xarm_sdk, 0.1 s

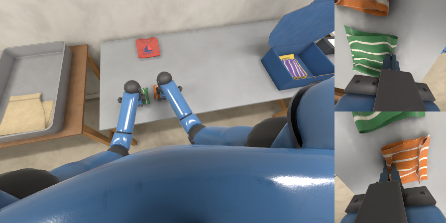R 528 -82 820, 13 0 -99, 99 -10 13, 11. L 508 78 820, 12 0 -99, -99 6 -12, 5. Base. Camera 89 -12 1594, 39 -8 -92, -20 -98 0
right.set_servo_cartesian([528.0, -82.1, 819.7, 172.7, -0.7, 84.5])
right.set_gripper_position(103)
left.set_servo_cartesian([508.0, 78.4, 819.9, -172.8, 0.3, -93.3])
left.set_gripper_position(48)
base.move(0.0, 0.0, 0.0)

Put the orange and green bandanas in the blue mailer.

right.set_servo_cartesian([530.8, -82.7, 838.3, 171.2, -1.1, 84.6])
right.set_gripper_position(70)
left.set_servo_cartesian([511.3, 79.7, 837.5, -171.8, 0.6, -93.3])
left.set_gripper_position(21)
